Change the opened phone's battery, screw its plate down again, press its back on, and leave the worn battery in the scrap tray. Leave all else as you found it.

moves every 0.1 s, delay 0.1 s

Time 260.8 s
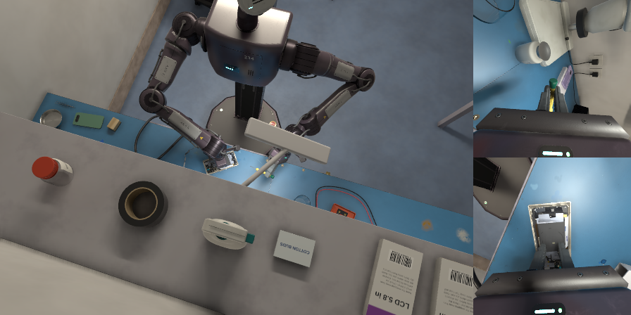C573 R478860350500600500535500406022e419764384 L532824324454557432450420467007e625778419

hold
R500500501
R500502501
R500504501
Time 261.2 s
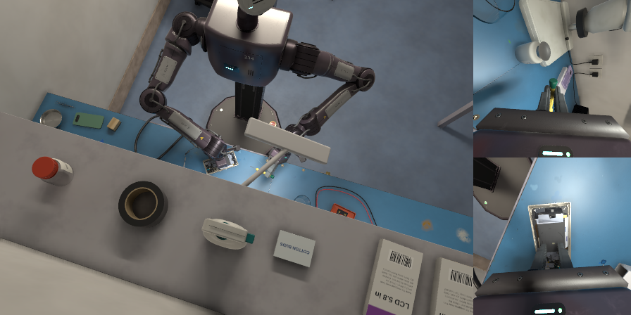C573 R478861350500600500535500406022e419764384 L532824324454557432450420467007e625778419

R500505501
R500505501
R499504501
R499505501
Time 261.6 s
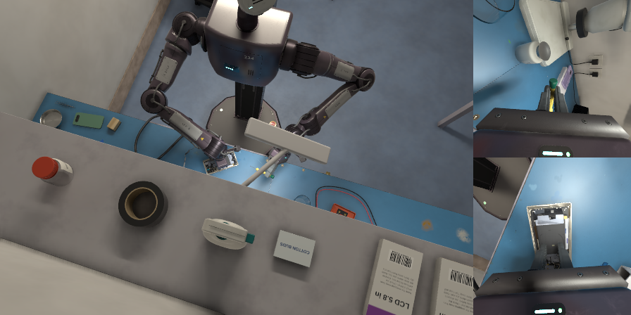C573 R479862350500600500535500406022e420765384 L532824325454557432450420467007e625778419

R499507501
R499509501
hold
hold
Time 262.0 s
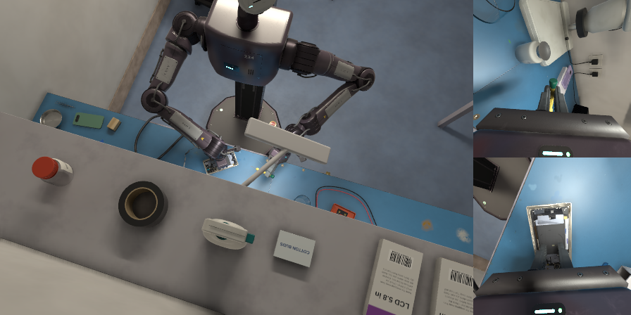C573 R479862350500600500535500406022e420765384 L532823325454557432450420467007e625779419

hold
hold
hold
hold
hold
